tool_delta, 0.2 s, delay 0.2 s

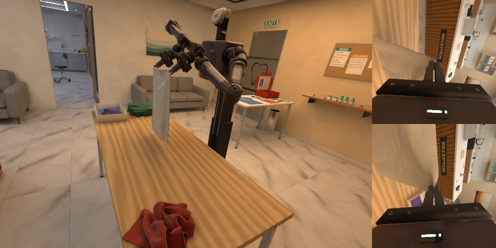R -201 105 1310, -69 61 -39, -53 -79 -31, 4. L -75 105 1086, -69 61 -39, -53 -79 -30, 4. Base. Camera 1423, 4 36 93, 99 -11 0

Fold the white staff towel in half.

R504479491500500500496 L503479491500500500497 B500500500
